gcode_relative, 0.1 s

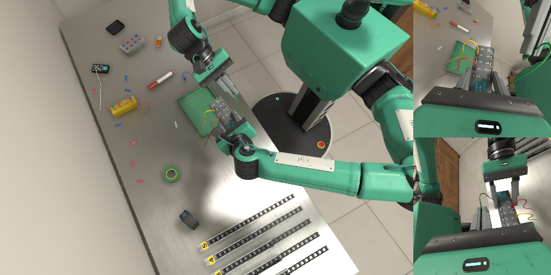R 505 -14 321, -26 70 -66, 90 -7 -43, 2. L 543 17 229, -31 -80 -51, -90 7 43, 49. Base. Camera 782 293 988, -18 -33 -93, -82 57 -4

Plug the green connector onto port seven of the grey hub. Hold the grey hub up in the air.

T1 G91 G1 X9.8 Y4.2 Z-8.7 A0.0 B0.0 C0.0 S0.1
T2 G91 G1 X0.0 Y0.0 Z0.0 A0.0 B0.0 C0.0 S39.6
